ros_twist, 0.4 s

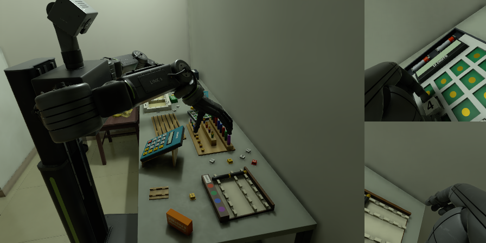R 528 -200 291, 0 0 -100, 100 0 0, 81, tips 13 -10 103, 18 89 104, 3 90 105, -11 90 102, -24 88 86. L 505 553 27, 4 -10 -99, -95 -31 -1, 13, tips 13 -23 105, 12 -59 106, 6 -37 56, -8 -35 50, -18 -34 45. Base. Camera 478 -826 640, -6 89 -45, 100 3 -7

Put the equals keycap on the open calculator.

right_twist: {linear: {x: 0.000, y: 0.000, z: 0.000}, angular: {x: 0.00, y: 0.00, z: 0.00}}
right_gripper: {position: 0.081}
right_thumb: {thumb_x: 0.000, thumb_y: 0.000, thumb_z: 0.000}
right_index: {index_x: 0.000, index_y: 0.000, index_z: 0.000}
right_middle: {middle_x: 0.000, middle_y: 0.000, middle_z: 0.000}
right_ring: {ring_x: 0.000, ring_y: 0.000, ring_z: 0.000}
right_little: {little_x: 0.000, little_y: 0.000, little_z: 0.000}
left_twist: {linear: {x: -0.055, y: 0.060, z: 0.056}, angular: {x: 0.07, y: 0.05, z: 0.49}}
left_gripper: {position: 0.016}
left_thumb: {thumb_x: 0.000, thumb_y: 0.008, thumb_z: 0.000}
left_index: {index_x: 0.003, index_y: 0.001, index_z: -0.001}
left_middle: {middle_x: -0.002, middle_y: 0.000, middle_z: 0.012}
left_ring: {ring_x: 0.000, ring_y: 0.000, ring_z: 0.008}
left_little: {little_x: -0.001, little_y: 0.003, little_z: 0.008}
cmd_vel: {linear: {x: 0.000, y: 0.000}, angular: {z: 0.000}}
